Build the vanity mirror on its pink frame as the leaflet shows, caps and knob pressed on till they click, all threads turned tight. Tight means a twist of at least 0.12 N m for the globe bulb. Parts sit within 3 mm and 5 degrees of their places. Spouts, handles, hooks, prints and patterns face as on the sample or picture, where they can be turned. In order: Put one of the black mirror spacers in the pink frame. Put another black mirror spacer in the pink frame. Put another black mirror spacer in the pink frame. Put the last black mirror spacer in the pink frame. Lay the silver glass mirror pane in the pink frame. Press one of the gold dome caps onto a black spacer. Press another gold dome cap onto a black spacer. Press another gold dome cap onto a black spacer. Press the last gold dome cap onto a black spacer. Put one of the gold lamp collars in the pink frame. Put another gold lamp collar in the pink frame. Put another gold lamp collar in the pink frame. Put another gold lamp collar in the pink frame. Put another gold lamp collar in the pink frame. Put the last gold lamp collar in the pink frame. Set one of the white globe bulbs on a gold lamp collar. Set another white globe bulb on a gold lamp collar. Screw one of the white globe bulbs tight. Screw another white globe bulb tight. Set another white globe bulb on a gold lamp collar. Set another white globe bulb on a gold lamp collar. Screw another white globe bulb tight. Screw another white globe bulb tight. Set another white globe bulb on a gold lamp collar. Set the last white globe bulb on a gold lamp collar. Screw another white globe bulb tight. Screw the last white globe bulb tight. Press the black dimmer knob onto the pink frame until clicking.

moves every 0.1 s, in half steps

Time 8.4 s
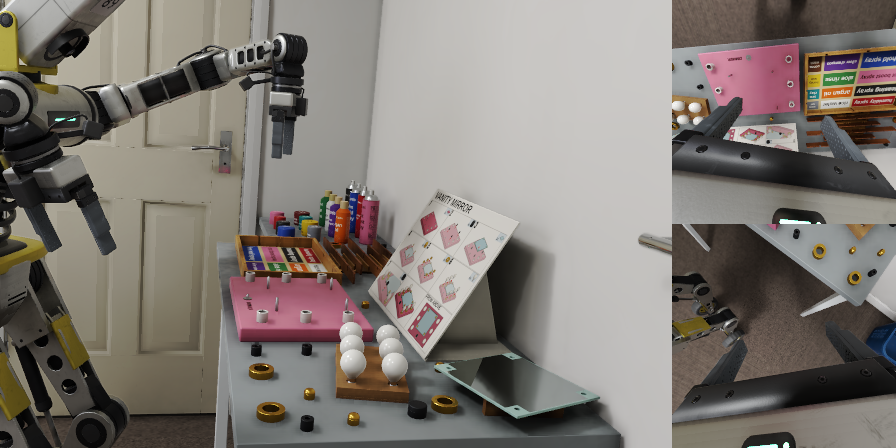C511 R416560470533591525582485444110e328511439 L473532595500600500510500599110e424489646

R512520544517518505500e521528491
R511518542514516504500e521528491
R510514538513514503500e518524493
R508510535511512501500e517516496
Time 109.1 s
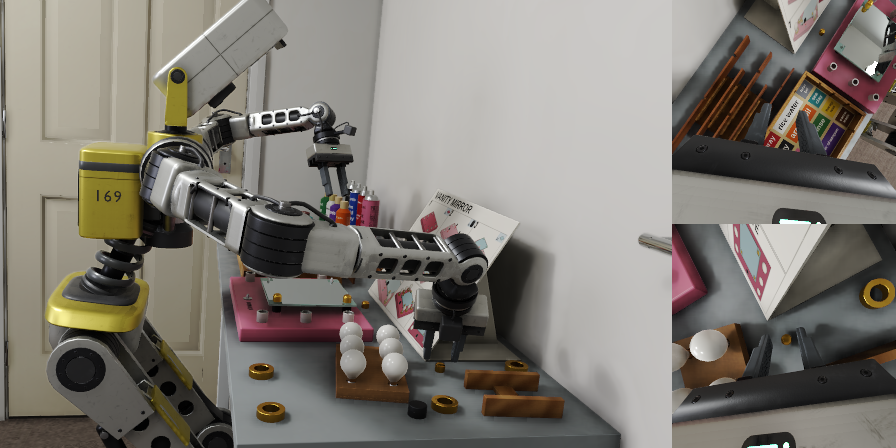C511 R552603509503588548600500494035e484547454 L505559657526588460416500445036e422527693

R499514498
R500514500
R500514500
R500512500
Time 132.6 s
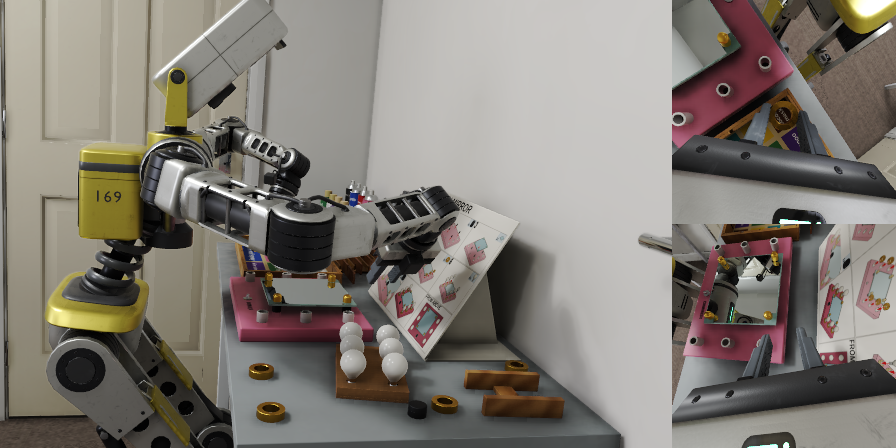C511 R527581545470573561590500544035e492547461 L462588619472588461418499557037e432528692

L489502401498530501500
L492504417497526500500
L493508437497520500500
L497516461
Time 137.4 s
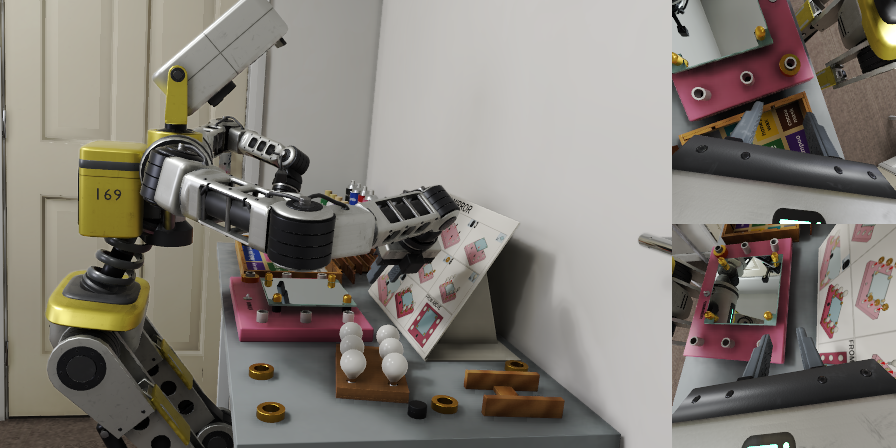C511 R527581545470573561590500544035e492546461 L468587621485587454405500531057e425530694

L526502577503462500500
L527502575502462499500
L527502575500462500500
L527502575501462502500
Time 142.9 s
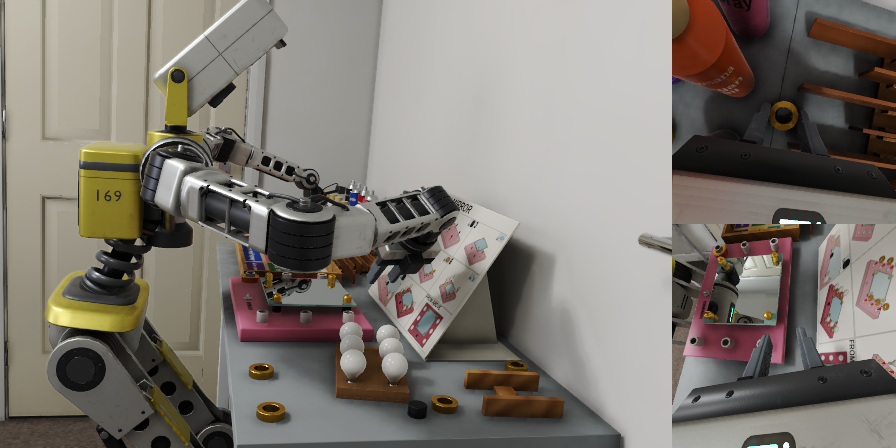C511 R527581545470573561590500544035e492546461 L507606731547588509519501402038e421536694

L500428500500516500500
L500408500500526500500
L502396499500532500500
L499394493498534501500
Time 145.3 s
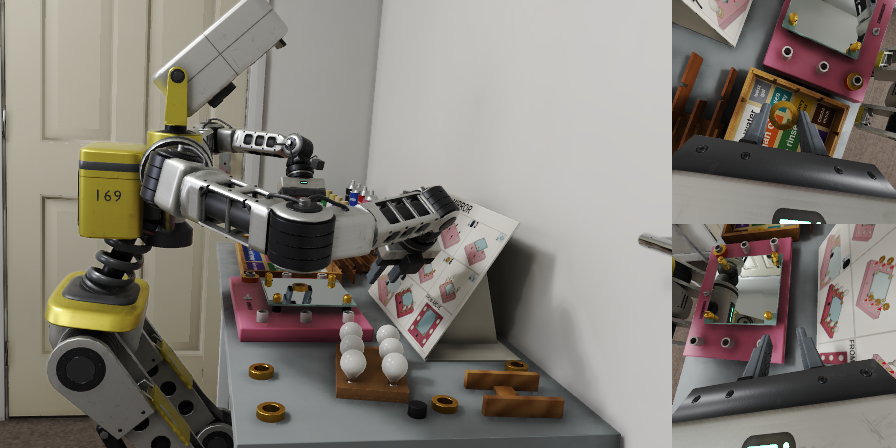C511 R527581545470573561590500544035e492546461 L487580634516588455406500466038e417532694

L478514397500534500500e575470491
L480514398499532498500e581468483
L481514410497528500500e579474480
L485514424498524501500
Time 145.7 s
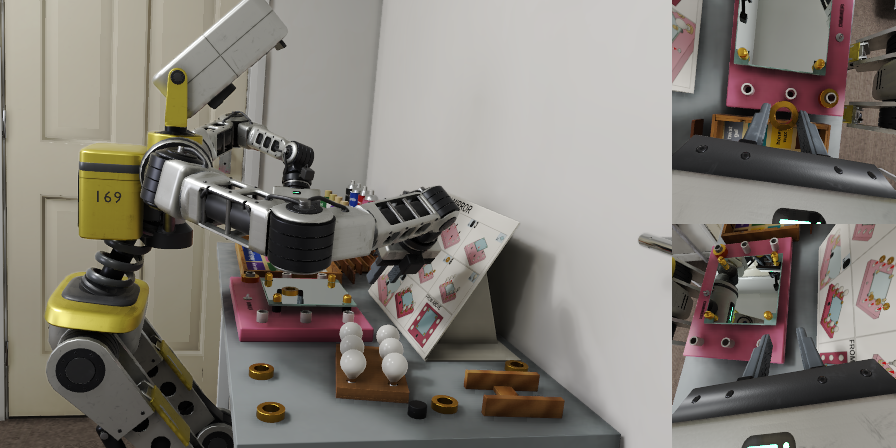C511 R527581545470573561590500544035e492547461 L481584609503588453400500492038e434525691

L489524445500520500500
L493536462499518498500
L498538481499512498500
L501532494500506500500
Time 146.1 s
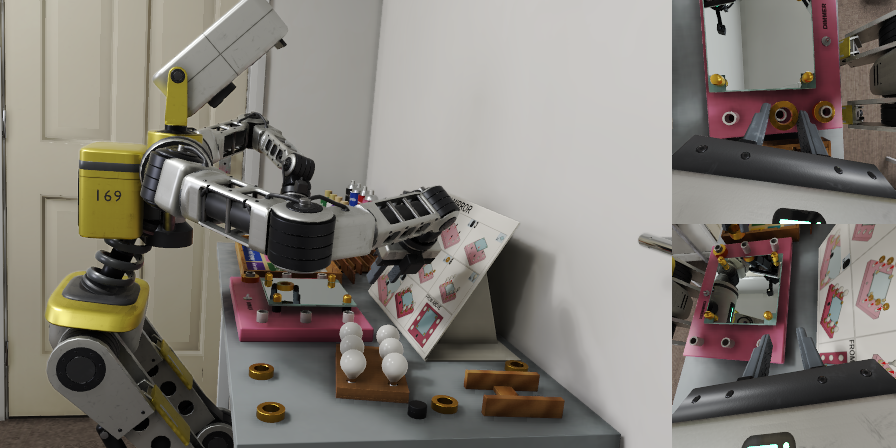C511 R527581545470573561590500544035e492546461 L479590600497588452400500506038e445526687

L500522500
L498514501
L501508502
L501504502
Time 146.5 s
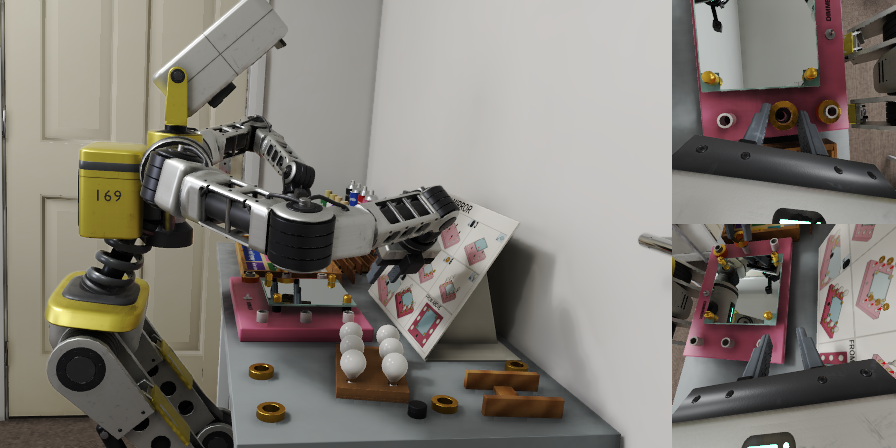C511 R527581545470573561590500544035e492546461 L479594600496588452400499507038e446527687

L500502500
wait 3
L500500500
hold
hold
L501504502
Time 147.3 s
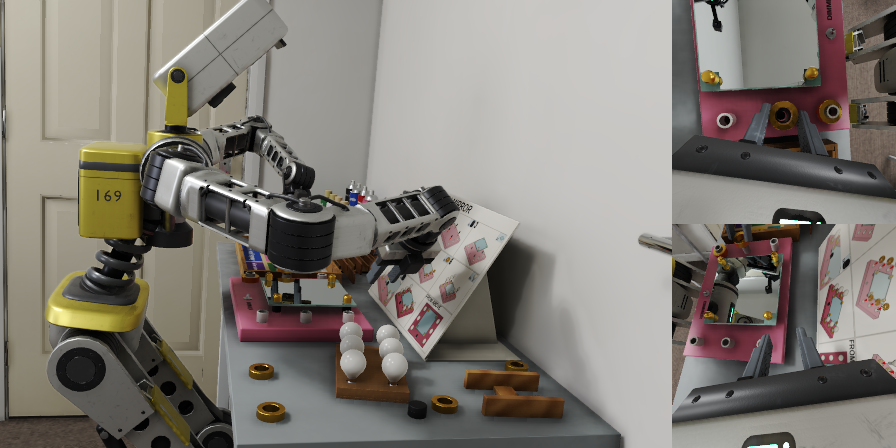C511 R527581545470573561590500544035e492546461 L479594600496588452400500507038e446527687

L501508502
L501508502
L501508502
L500508500
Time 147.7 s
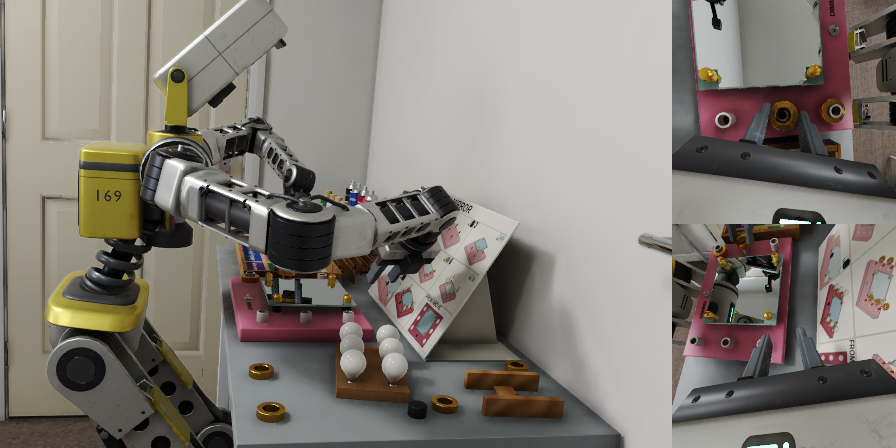C511 R527581545470573561590500544035e492546461 L480596601496588452400499507038e446528687

L500508500
hold
hold
hold
L500508500
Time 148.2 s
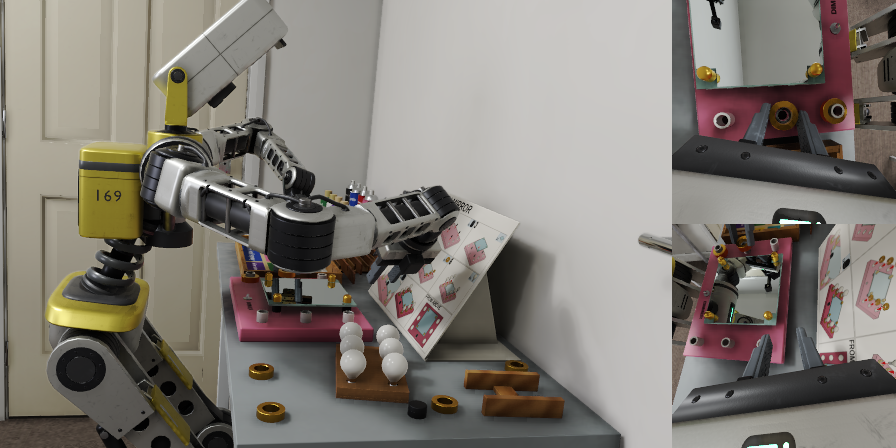C511 R527581545470573561590500544035e492546461 L480597601497588452400500507038e447528687

L500514500
L500514500
L500510500
L500508500
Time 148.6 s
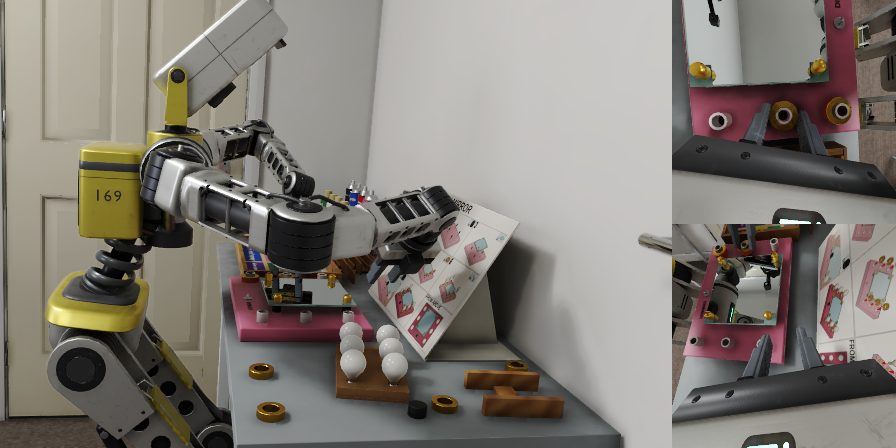C511 R527581545470573561590500544035e492546461 L479600601496588452400499507038e447530687

L500506500
L500504500
hold
hold
L500502500500500500520
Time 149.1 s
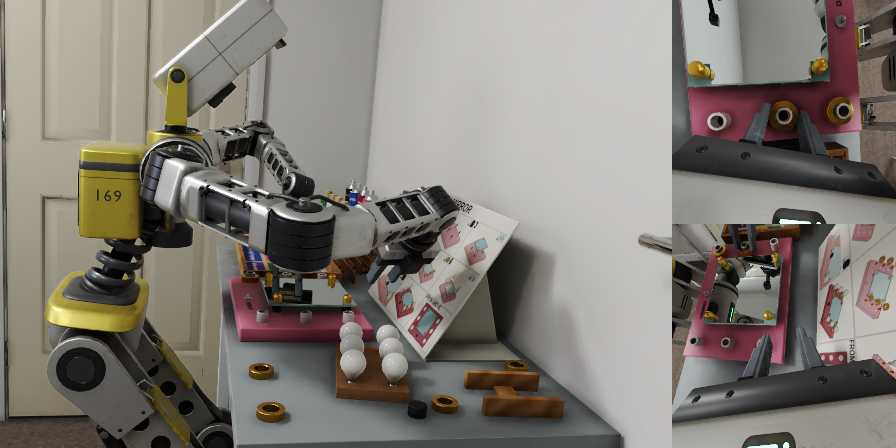C511 R527581545470573561590500544035e492546461 L479600601497588452400500507038e448530687

hold
hold
hold
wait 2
R504496479500504500513 L500484500e497484500
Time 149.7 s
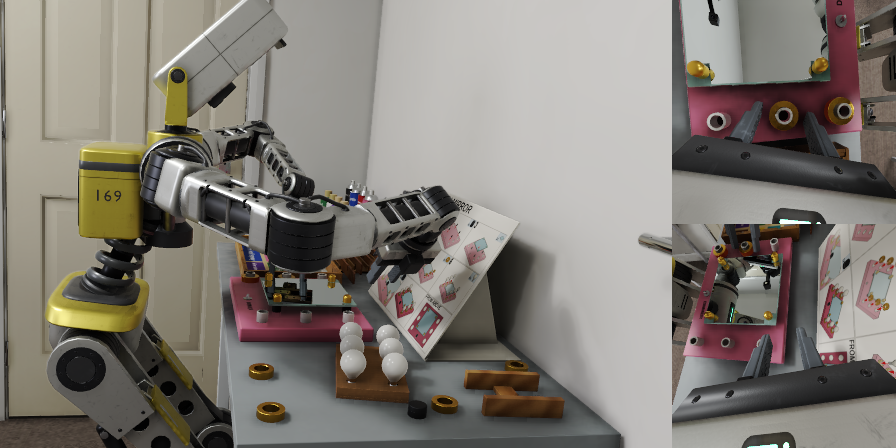C511 R527581545470573561590500544035e492546461 L479601601497588452400500506058e448530687

R509492457500510500500 L501466502504498499500e496474498
R513486430500516500500 L507450499513492500500
R517480409500520500500 L517444502518486501500
R520480397500524500500 L534448504521484501500
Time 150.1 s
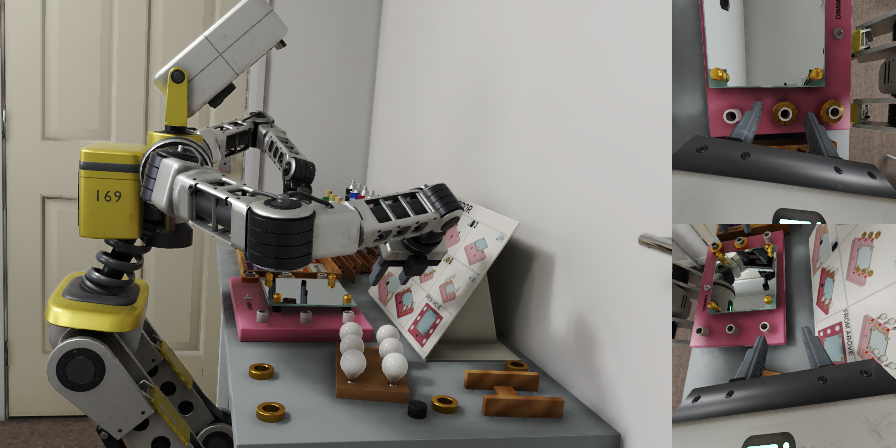C511 R529578531477573564594500534048e484545454 L481591601499591459400500501058e449523685

R520480394500524500500 L549460507521482501500
R524478396500524500500 L564474510524482501500
R531476401500524500500 L576482511527482501500e553458447
R549472411500524500500 L580488513527480504500e554464443
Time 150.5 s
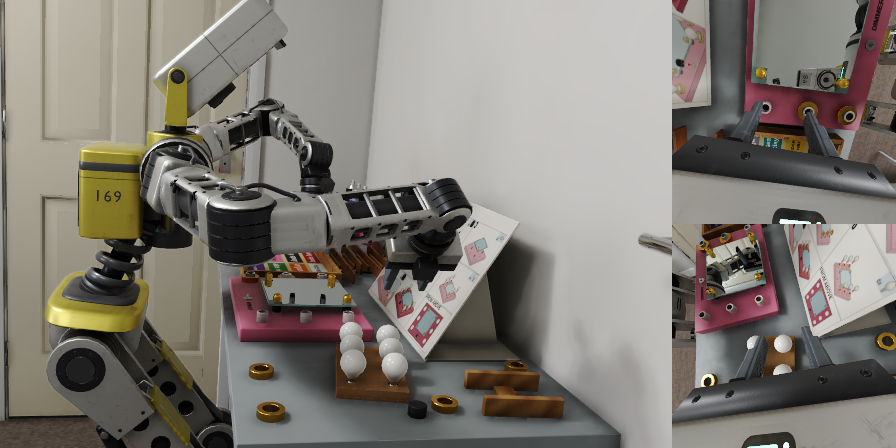C511 R534574511488573567598500518048e473542446 L492585603503597474401500489058e458514676

R567468428500524500500 L580490513527480504500e553472442
R585468462498524501500 L574492512525482506500e549478443
R597470493498524501500 L564492510522484505500e543484445
R600474522500524500500 L549494509515486503500e530490458
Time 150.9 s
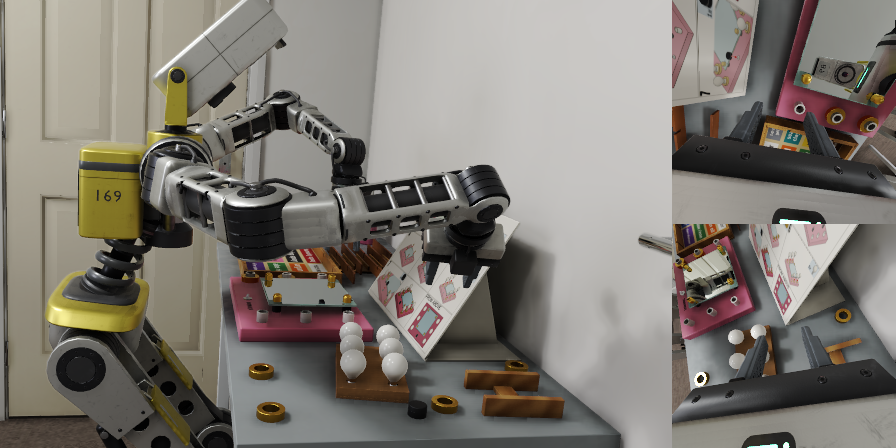C511 R552567498501573568600501498048e481541451 L510582605501600495404499474058e468509663

R599476543499526498500 L532496505510492502500
R598478555499526498500 L515496503506496501500
R598484557499524498500
R592506557499524498500 L500500500
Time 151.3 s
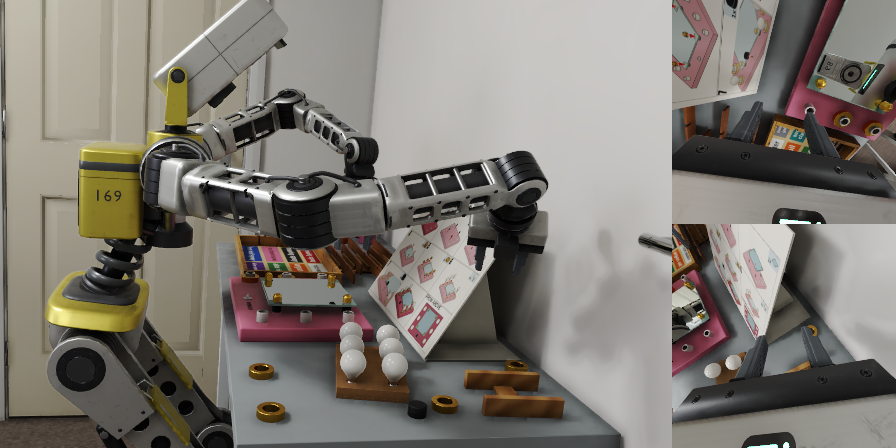C511 R573562507513573567598501480048e495538465 L515582606499600500405500469058e471508660

R585530555499526498500
R565566540499526498500
R541594526500526500500
R520608512500526500500e486544483
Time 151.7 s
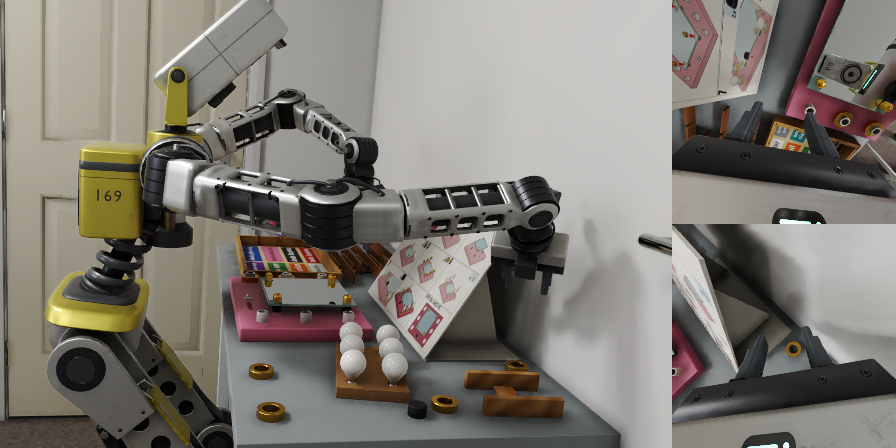C511 R587574516525573563593501462048e501542474 L515582606500600500405500469058e471508660

R507608505499524498500e477542472
R500600503499522498500
R500588503500520500500
R500564500502514499500
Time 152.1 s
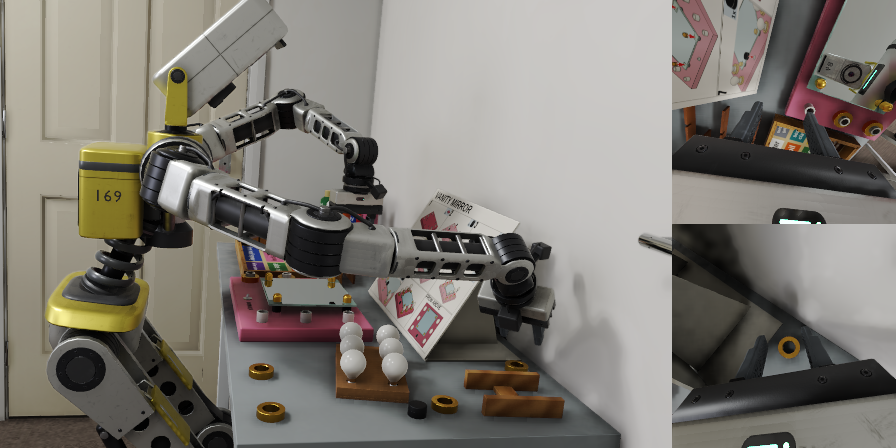C511 R587594516535574558586500449048e497551469 L515582606500600500405500469058e471508660

R500542500
R500524500500502500500
R500512500
hold
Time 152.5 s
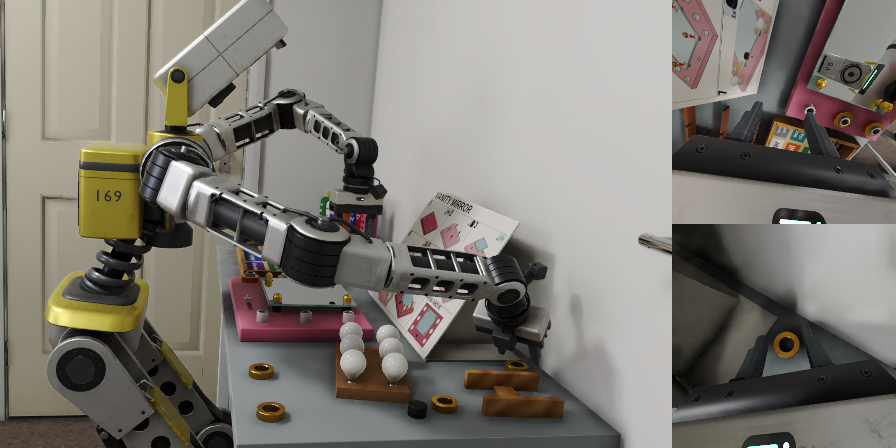C511 R587602516538573557583500444048e497553469 L515582606500600500405500469058e471508660

hold
hold
R497506500
R496514498
R497518497
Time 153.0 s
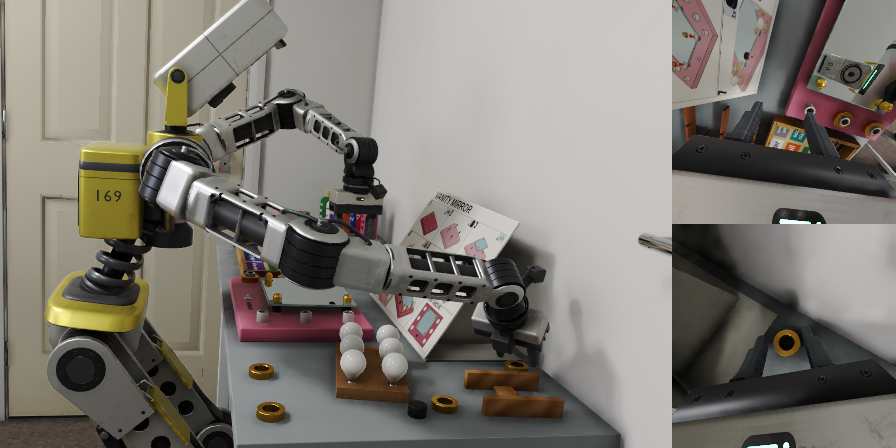C511 R587603516538573557583500445048e496554469 L515582606500600500405500469058e471508660

R502516499
R501512502
R500508500
hold
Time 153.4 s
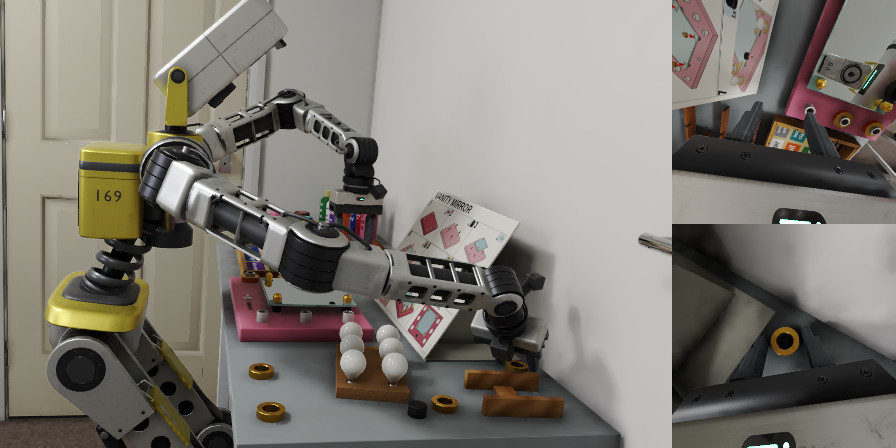C511 R587607516538573557583500445048e497555470 L515582606500600500405500469058e471508660

hold
hold
R500500500500500500486
hold
hold
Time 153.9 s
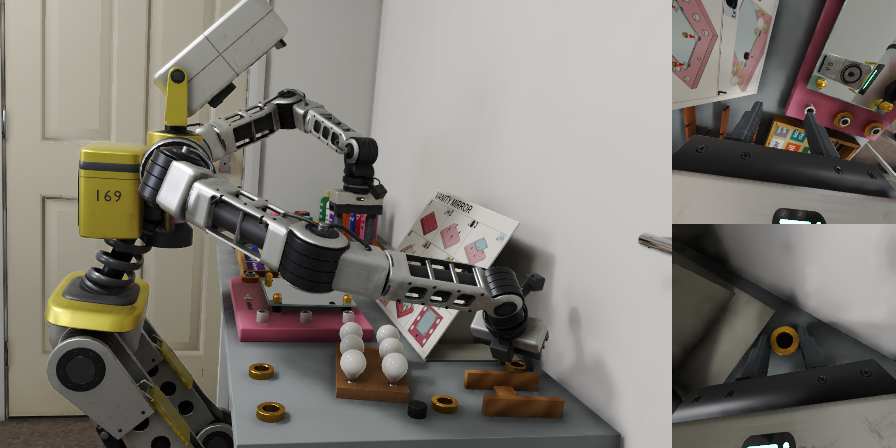C511 R587607516538573557583500445038e496555470 L515582606500600500405500469058e471508660

hold
hold
R500500500500500500494
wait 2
R500480500
R500456500
R500434500
